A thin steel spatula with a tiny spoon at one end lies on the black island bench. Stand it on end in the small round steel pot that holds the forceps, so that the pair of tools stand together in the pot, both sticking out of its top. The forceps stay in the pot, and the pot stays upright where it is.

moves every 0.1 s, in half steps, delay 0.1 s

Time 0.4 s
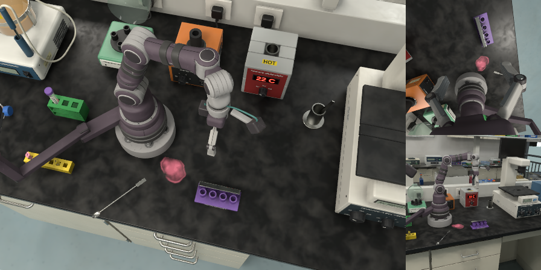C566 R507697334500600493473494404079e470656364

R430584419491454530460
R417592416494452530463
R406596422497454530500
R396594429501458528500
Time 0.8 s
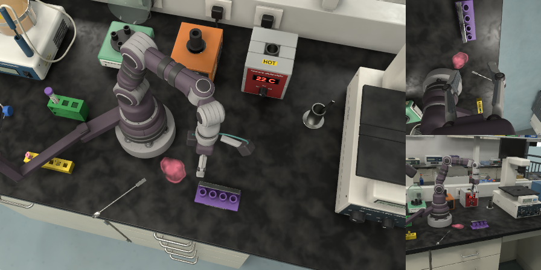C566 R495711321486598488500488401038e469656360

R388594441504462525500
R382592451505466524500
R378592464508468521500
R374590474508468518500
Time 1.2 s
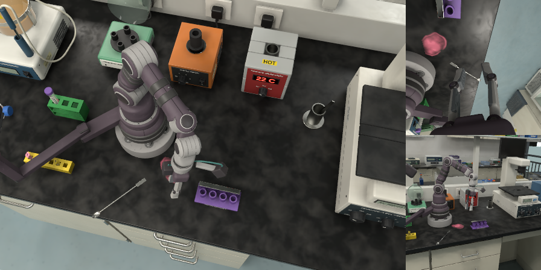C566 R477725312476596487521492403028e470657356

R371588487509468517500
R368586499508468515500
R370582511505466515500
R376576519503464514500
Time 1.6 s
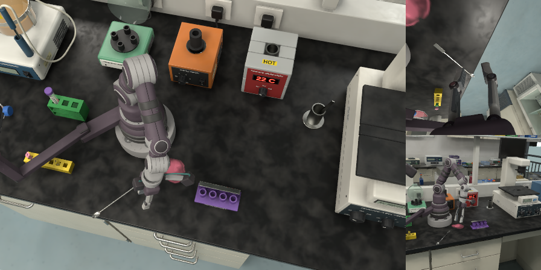C566 R458739311471595487538498407028e470659350

R391566525499464513500
R410554524496464510500
R433540520495466509500
R454528515493472507500
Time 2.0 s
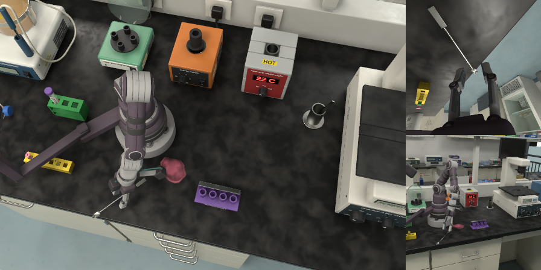C566 R444748314469593481553500415028e469662344

R472516510495480506500
hold
R493504502
hold
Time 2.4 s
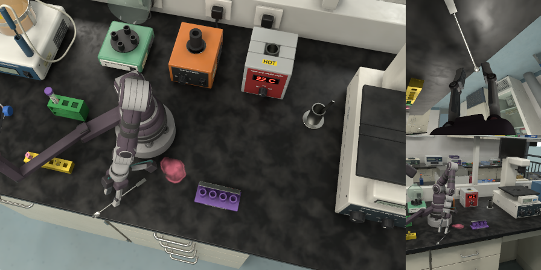C566 R439750315468592475561500421028e468663341

hold
R500500500
hold
R506510505
R515528514
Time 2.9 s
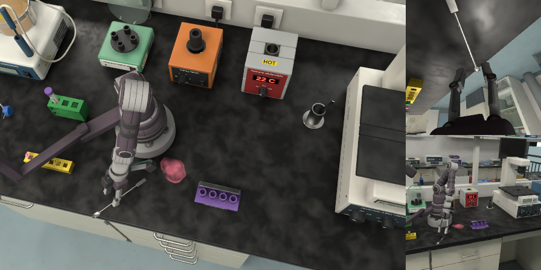C566 R439751316468591475562500421028e468664341

R521540519
R522546520e537540472
R518540516
R513532512
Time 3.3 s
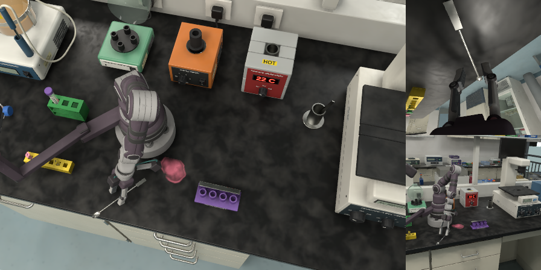C566 R442757318468591475562500421028e472669336

R509520508
R506512505
hold
R501504501
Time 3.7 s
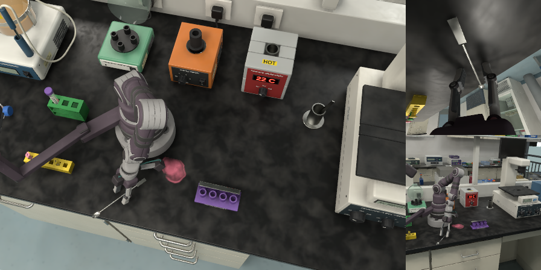C566 R443760319468591475562500421028e474672335

hold
R500502500500500500472
hold
hold
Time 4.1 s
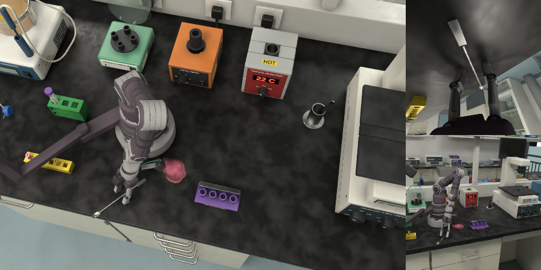C566 R443760319468591475562500421026e475672335

hold
R501500499
hold
hold
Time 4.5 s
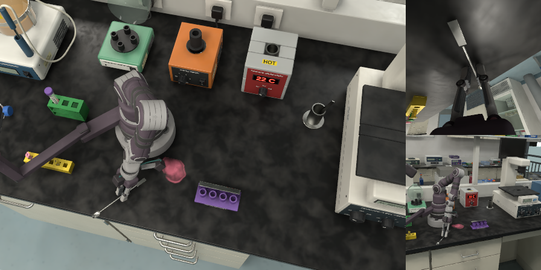C566 R443760319468591475562500421009e475672335

hold
R501496499
R507480487493502499500
R520460472487504496500
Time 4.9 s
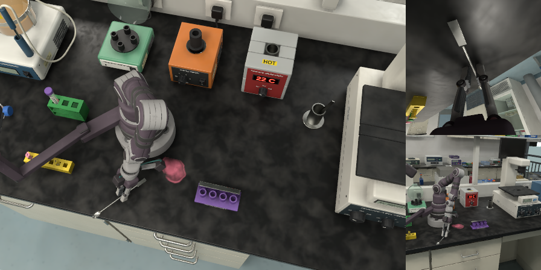C566 R444760319468591475562500421009e475672335

R552438455477504487500
R587426447471502476500
R620426450470496464500
R643434460471490457500
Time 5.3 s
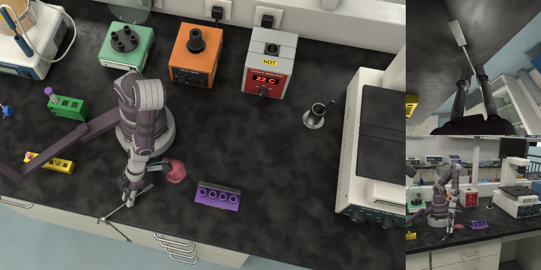C566 R454749312476590463560483421009e473663345

R659444475478484453500
R665452489482478451500
R669458506488474448500
R668462521492472449500
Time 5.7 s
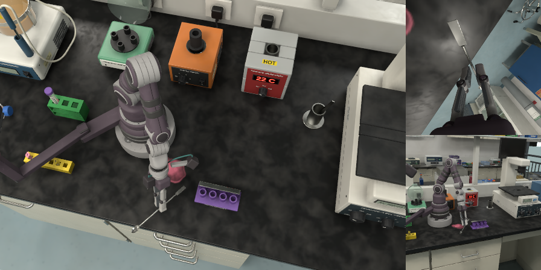C566 R478742309502588453560461430009e471658354

R667466537498472449500
R665468551502472450500
R661468564508470450500
R655468577512470451500
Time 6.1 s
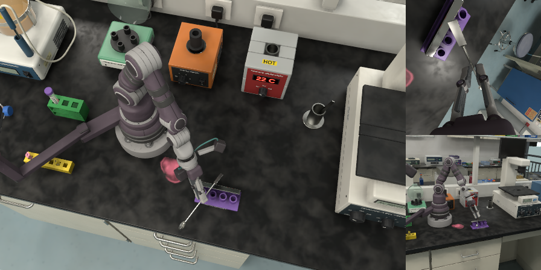C566 R503736315531583455557445439009e472657357

R650468588518470454500
R641470597522472455500
R633470609528474458500
R625470615532474459500
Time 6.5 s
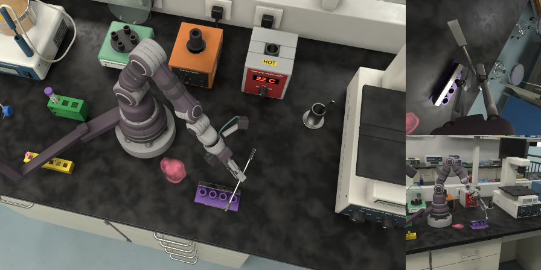C566 R523732326553578467553439441009e473658358

R617468621537476460500
R609468624541478461500
R602468629547480464500
R595466630551482465500
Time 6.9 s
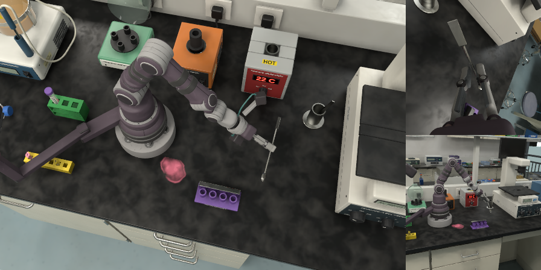C566 R541728344571569488547440436009e477659359

R590462629557484468500
R586460625561486472500
R587458618571492476500e545530501
R587460607577498478500
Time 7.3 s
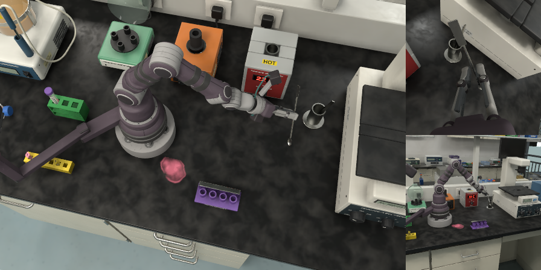C566 R557721366582555515544456422009e483663359

R587466580580506484500
R581476550576512488500
R572486520565516494500
R555496499551516498500
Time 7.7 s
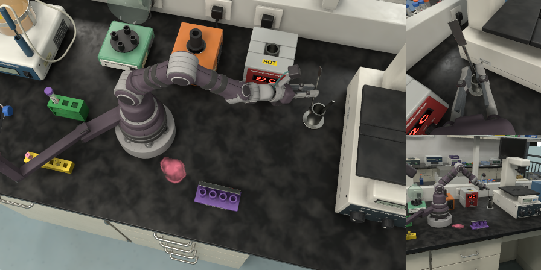C566 R569717376587539530538487408009e491670358

R536500490533512500500
hold
hold
hold
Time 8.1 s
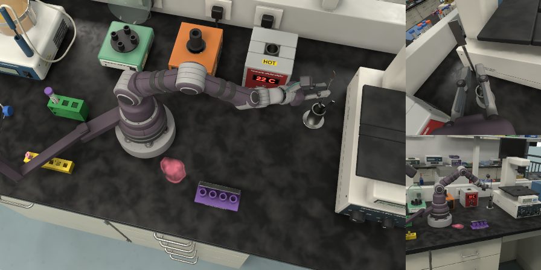C566 R574717375588535531533499406009e494673356

hold
hold
R499516501
R499532504
R499550504
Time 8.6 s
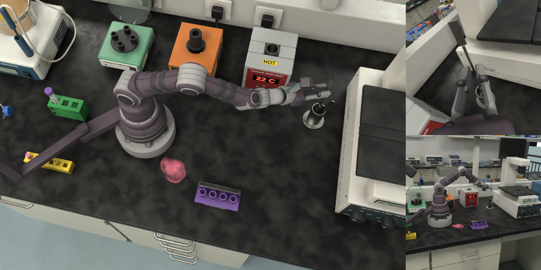C566 R574719375588535531533500406009e494674356

R499562501
R499568499
R499572499
R497566500
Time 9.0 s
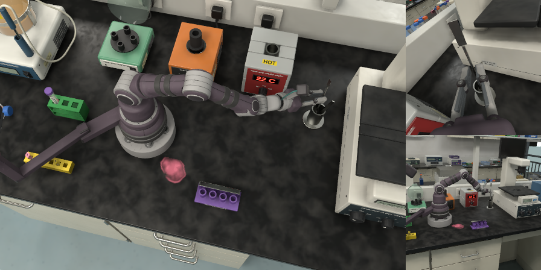C566 R574728375588535531533500406009e498680355

R497560500
R497546500
R497536500
R499524499
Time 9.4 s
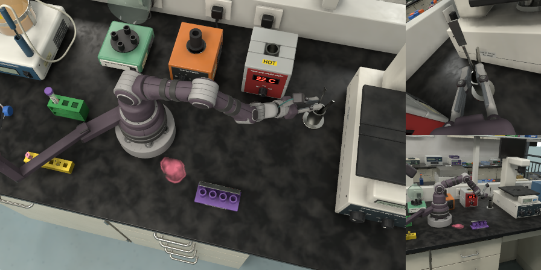C566 R573737375588535531533500406009e500686354

R499516499
hold
hold
R500502500
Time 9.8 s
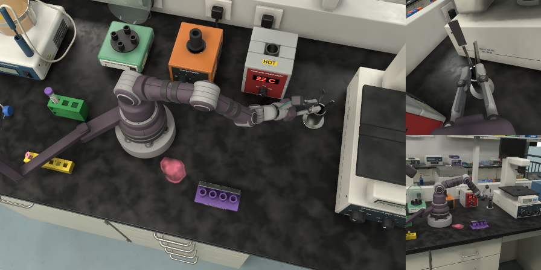C566 R573738375588535531533500406009e500687354

hold
hold
R500502500500500500519
hold
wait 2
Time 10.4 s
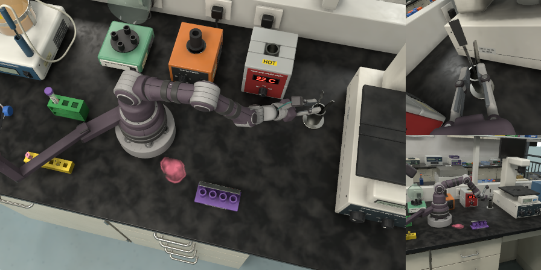C566 R573739375588535531533500406020e500688354

hold
hold
R494498497
R484494494
R465484487
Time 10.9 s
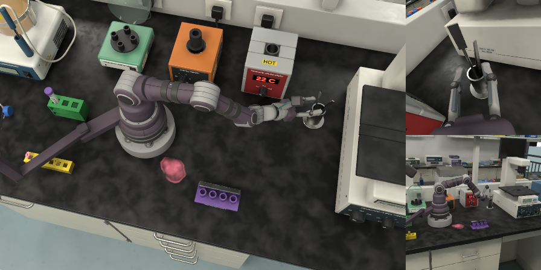C566 R573739375588535531533500406028e500688354

R443470480e474448490
R428462475
R427460473
R437466477
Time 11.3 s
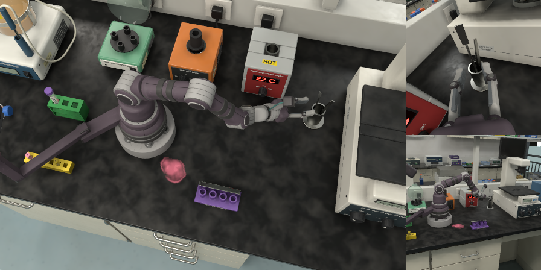C566 R565734372589535531533500406028e496679352

R453474484
R470484489
hold
hold
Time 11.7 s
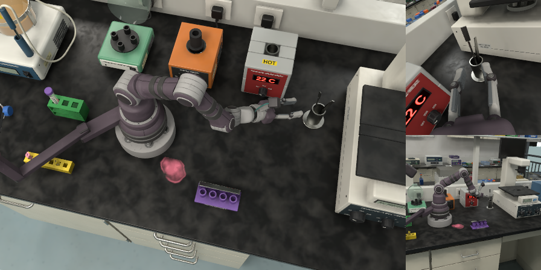C566 R557730369589535531533500406028e492675350

hold
R499500501
hold
hold
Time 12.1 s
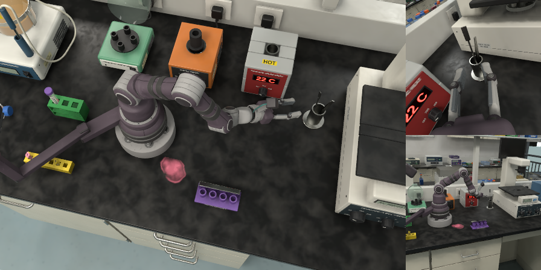C566 R557730369589535531533500406028e492675350

hold
hold
hold
hold
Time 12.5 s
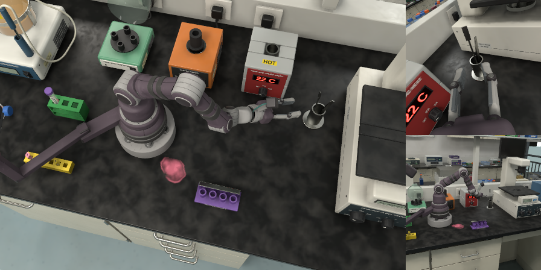C566 R557730369588535531533500406028e492675350

hold
hold
hold
hold
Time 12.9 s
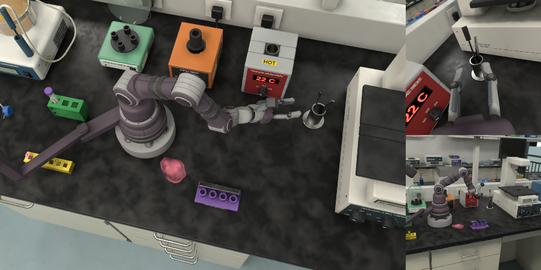C566 R557730369588535531533500406028e492675350

done
